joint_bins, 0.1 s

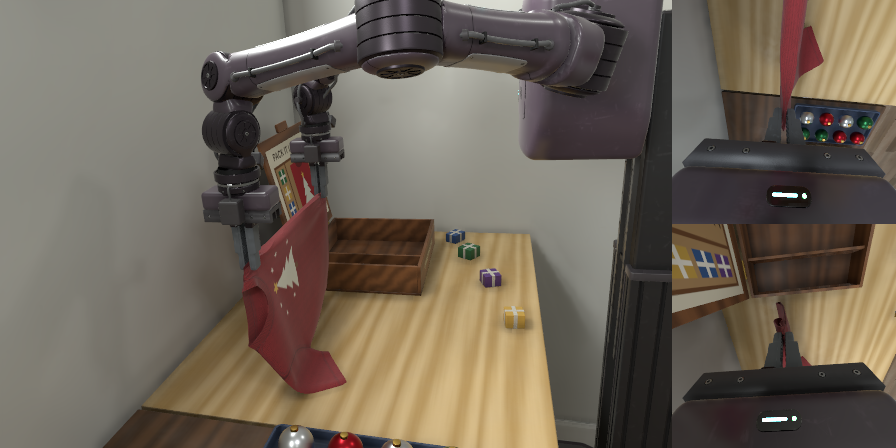R joints 105 10 -116 73 -72 21 63, 557 -50 267, 0 1 -100, -100 0 0, 4. L joints 106 47 -116 77 -78 14 29, 557 340 268, 0 0 -100, -100 0 0, 7. Torso joints 811. Base. Camera 184 1066 604, 28 -90 -33, -96 -27 -8

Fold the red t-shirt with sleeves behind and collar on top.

136 123 120 123 131 140 127 13 138 121 116 123 130 139 128 15 127 128 128 128
